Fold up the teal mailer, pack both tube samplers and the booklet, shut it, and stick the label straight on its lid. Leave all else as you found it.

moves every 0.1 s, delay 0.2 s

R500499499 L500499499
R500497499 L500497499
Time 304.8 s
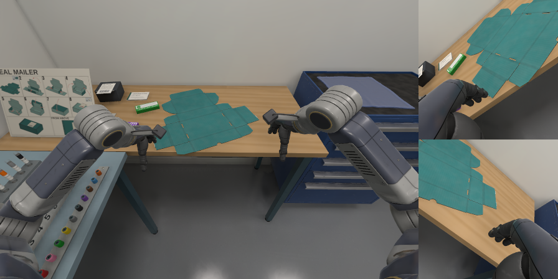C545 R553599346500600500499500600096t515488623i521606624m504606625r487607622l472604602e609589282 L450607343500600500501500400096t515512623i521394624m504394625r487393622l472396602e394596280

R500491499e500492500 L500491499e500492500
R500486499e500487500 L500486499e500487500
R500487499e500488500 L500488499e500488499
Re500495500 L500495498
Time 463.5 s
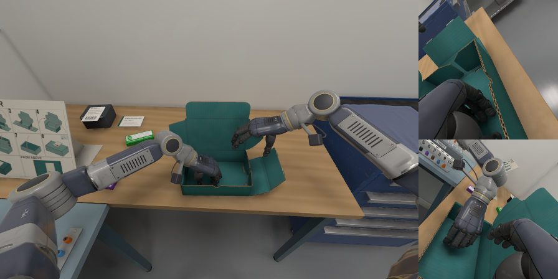C545 R536606346475597504404475515087t515496624i521597626m504598626r487598622l472596606e614576282 L498642337500600500400500494023t515472625i521434626m504434625r488434622l472431609e407592297

R540505494502506511500t500512500i500489500m500488500r500488500l501488502e506524465
R537510496502505512500t500513500i500489500m500488500r500488500l500488501e501525471
R533514499503503513500t500501500i500497500m500496500r500495500l500495500e496526478
R530518500503501514500t500509499i500496499m500498499r500495500l500496500 Li500495501
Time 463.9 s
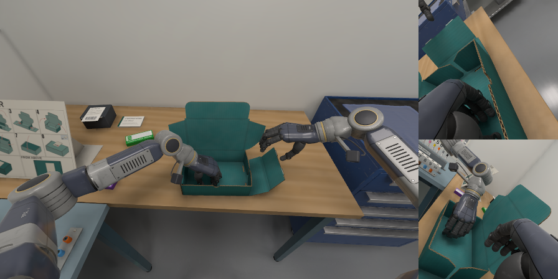C544 R556607343458590512413457524053t515513624i521581626m504582626r487581622l473582609e619588262 L498642337499600500400499494023t515472625i521434626m504434625r488434622l472431609e407592297

R528520501504500514500t500501500i500496500m500496500r500497500
R527521501504500514500t500503500i500495500m500495500r500496500l500496500 Lt500502500
R526522501504500514500t500502500m500495500
R524523502504500514500t500511498i500495499m500498499e490513505
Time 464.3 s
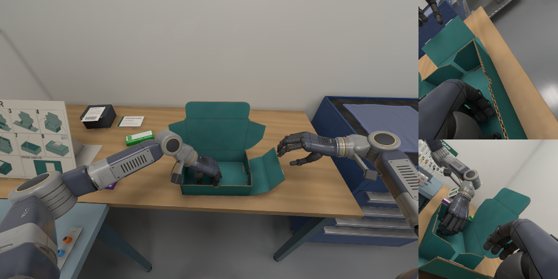C544 R567614343442580517423440522045t515517624i521576625m504578625r487577622l473579609e616598258 L498642337499600500400499494023t515472625i521434625m504434625r488434622l472431609e407592297

R515525502503500511500t501524495i499489498m500495499e491510508 Li501495502
R504529501502500508500t500503500i500498500m500498500e490511508
R490533501t500491502i500504501m500500501 L495515499
R481533501500500501500
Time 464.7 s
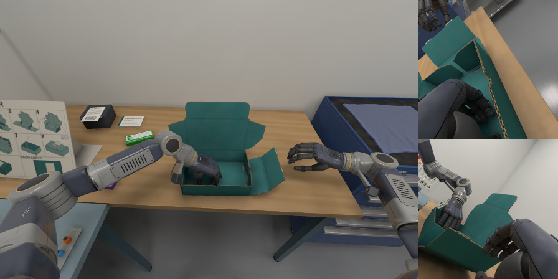C544 R575626344427565521438424518022t516533622i521567624m504572625r487575622l473577609e609606260 L498642337499600500400499494024t515473624i521434625m504434625r488434622l472431609e407592297

R479517500500500501500
R480499500500500502500 Lt499501500
R477488501501500502500e497505494
R472484501501500503500e497505494 Li500495501
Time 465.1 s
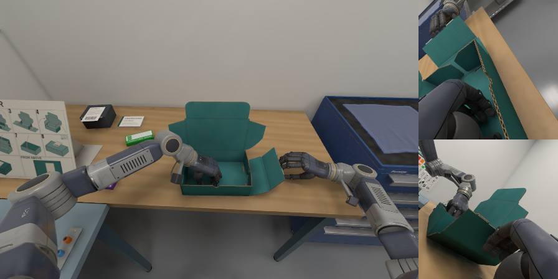C544 R567634344425562521440422517039t515520625i521574625m504574625r487575622l473577609e605611260 L498642337500600500400500494024t515473624i521434626m504434625r488434622l472431609e407592297

R469482500501500503500e495507494
R468483500501500503500m500501500e494508495
R469492500e492509497
R469502500500500502500e490509498
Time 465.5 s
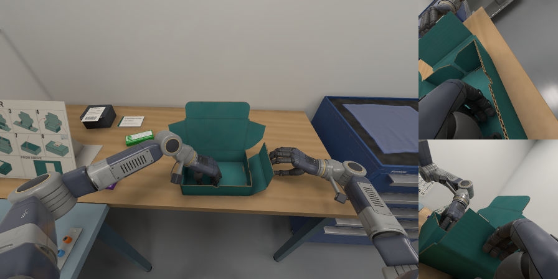C544 R554626344422559522443419516039t515519625i521573625m504574626r487575622l473577609e603614257 L498642337500600500400500494024t515473624i521434625m504434625r488434622l472431609e407592297

R470506500500500502500e490509499 Lt499501501
R471506500e491508500
R476503500499498497500 Lt499500501
R482498501498495492500 Li500496502
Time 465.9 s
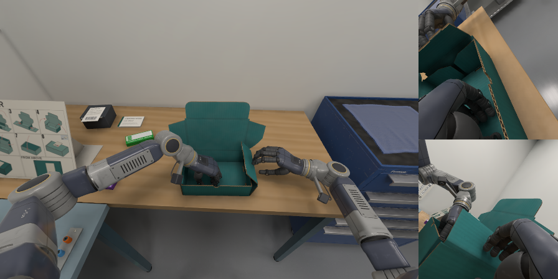C544 R541627344421557522446418516041t515519625i521576626m504574626r487575622l473577609e599618257 L498642337499600500400499494023t515472624i521434625m504434625r488434622l472431609e407592297

R485496501498494488500
R485498501497493486500i501499500
R487499502497493484500
R491501503498493482500e514474523 Lt499501500
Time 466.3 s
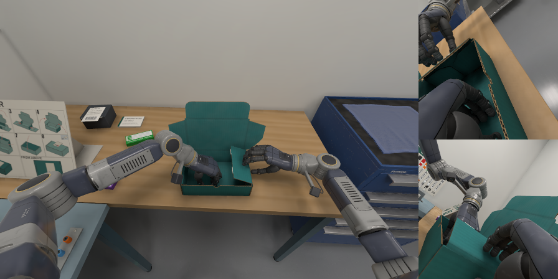C544 R535626344429569514432428513040t515519625i521574625m504574625r487575622l473577609e603612263 L498642337499600500400499494023t515472625i521434626m504434625r488434622l472431609e407592297

R493502503498494482500e513472524
R493503503498494482500t499501500i499501500e509473524
R493505502498494482500e506474523
R493507501498495482500e504475521 Lt499501499i500495501
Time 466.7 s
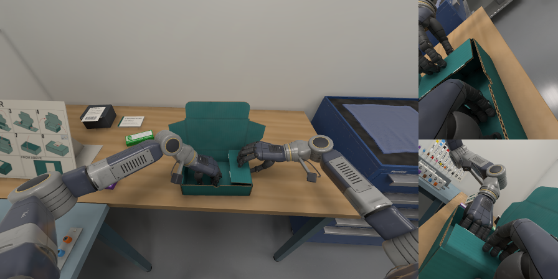C544 R533627345446584506416446509040t516519625i522573625m504574625r487575622l473577609e607604270 L498642337500600500400500494023t515472625i521434626m504434625r488434622l472431609e407592297

R494508500499496481500e502476520
R494508500499496482500t500502499m500499500e500476520 Lt499500500
R495509500499498483500
R496509500500499483500
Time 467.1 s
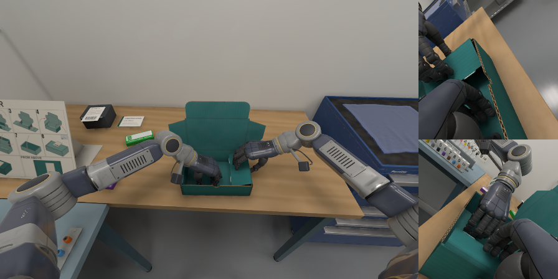C544 R532630345471596501404471503041t515519625i521574625m504575625r487575622l473577609e609592280 L498642337500600500400500494024t515473624i521434625m504434625r488434622l472431609e407592297

R496509500500500484500
R497508500500500485500t500504500i500498500r500494500l500494500
R498505500500500491500t501507500i500496500m500498500
R499503500500500497500l500496500
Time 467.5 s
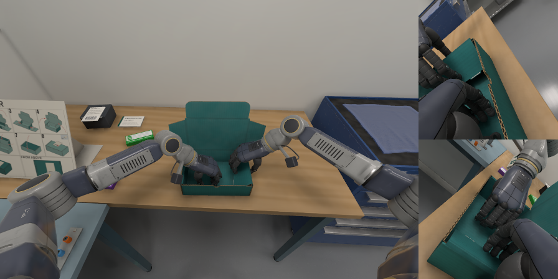C544 R531634344498600500400498501040t515519624i521574625m504574625r487574622l473575609e607581289 L498642337500600500400500494023t515472624i521434625m504434625r488434622l472431609e407592297

Rt501509499i500496500m500497500r500498500l500498500
Ri500496499r500498500l500498500
Rt500506499i500497499r500498500 Li500496501
Rt500504500i500499500
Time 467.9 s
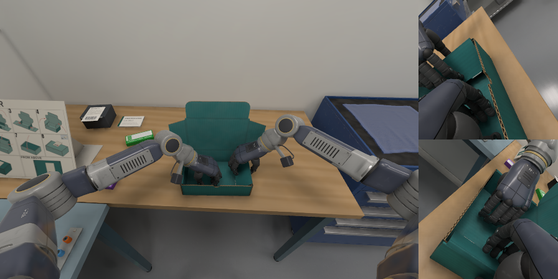C544 R531634344502600501400502501035t515521624i521571625m504572625r487569622l472570609e607580290 L498642337500600500400500494023t515472624i521434625m504434625r488434622l472431609e407592297

Rt500503500
R499501502502500500500t501508499i500498500
R502503506508500498500t501516496i500493498m500497499e505495496 Li501497502
R505505508513501497500t501518496
R504506508517501497500t499517496i500491498m500495499r500498500l500498500
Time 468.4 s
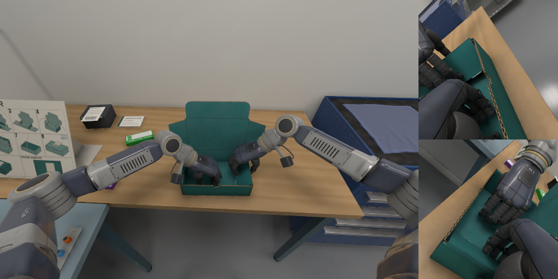C544 R531635345502600503400502501034t516521624i521571625m504571625r487568622l472569609e608579289 L498642337499600500400499494023t515472624i521434625m504434625r488434622l472431609e407592297

R502506506519500498500t498514497i500492499r500497500
R502505505519500500500t498513497i500492499m500496500l500497500
R503506505519500502500t497514496i499491498m500496499r500497500l500497500
R503506506519499502500t497515495i499490497m500496499r500497500l500497500e510514476
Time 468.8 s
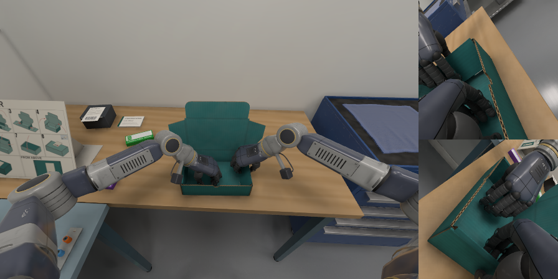C544 R534637348507596528400506503020t518531623i521565624m504566624r487565622l472568609e612581283 L498642337500600500400500494024t515473624i521435626m504434625r488434622l472431609e407592297

R504505506519499502500t498516495i499488497m500496499l500497500e508514476
R504505505520499502500t498516495e507516473 Lt499500500
R505504504520499502500t499516495i499487497m500496499r500499500
R504504504519499501500t499516494i499486496m500495498r500498500l500499500 Lt499500500
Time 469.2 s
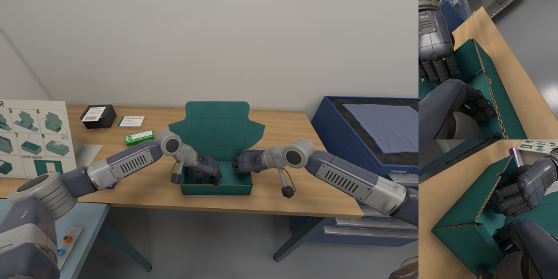C544 R534637349504587549400503503015t517534622i521565624m504564624r487562622l472564609e615585275 L498642337500600501400500494023t515472624i521434626m504434625r488434622l472431609e407592297

R503504504517500501500t499517494i499484495m500493498l500498500
R503503504512500501500t500518494i500483495r500498500 Li501497501
R502503505506500500500t500519493m501493498
Rt501520492i499482494m501492497r500497499l500499500
